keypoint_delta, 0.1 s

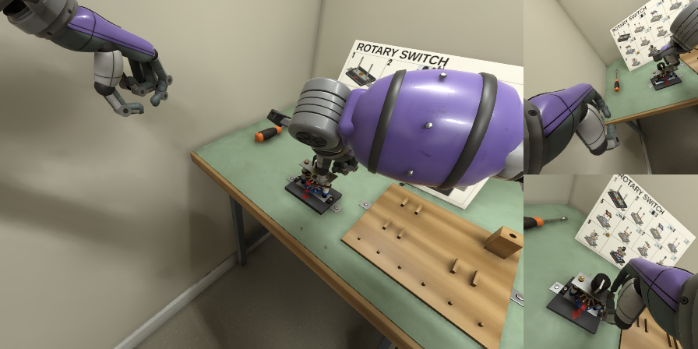R 149 324 351, 4 100 3, 73 -5 68, 7, tips 18 31 106, 18 63 108, 6 43 74, -10 40 66. L -179 159 326, 0 100 0, -49 0 -87, 7, tips 18 -31 107, 18 -63 108, 6 -43 74, -10 -40 66. Base. Head 25 42. Camera 394, 0 67 74, 100 0 0

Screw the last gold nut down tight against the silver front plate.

R501501500498500495501500505t500500500i500500500m500500500r500500500 L500500500502500504498500496t500500500i500499500m500500500r500500500 B500500500
